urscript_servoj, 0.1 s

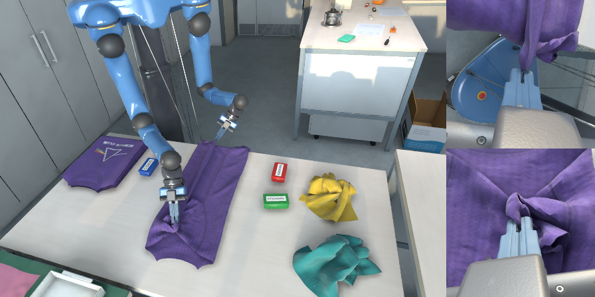R joints -1 29 69 -20 -64 33, 730 -274 835, 55 -30 -78, -48 -88 0, 4. L joints 8 -9 114 41 -112 -36, 350 117 811, -10 -62 -77, -64 -56 53, 2. Torso joints 636. Base. Camera 1446 -398 1713, -70 34 -63, 50 86 -8
servoj([-0.0173, 0.5033, 1.2089, -0.3522, -1.1244, 0.5775]) # right
rq_move(245) # right
servoj([0.1377, -0.1606, 1.9969, 0.7134, -1.9626, -0.6314]) # left
rq_move(250) # left
set_torso([0.636])
set_base([0.000, 0.000, 0.0000])

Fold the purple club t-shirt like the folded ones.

servoj([-0.0195, 0.5100, 1.1936, -0.3599, -1.1208, 0.5921]) # right
rq_move(234) # right
servoj([0.1469, -0.1539, 1.9832, 0.7113, -1.9635, -0.6433]) # left
rq_move(210) # left
set_base([0.000, 0.000, 0.0002])
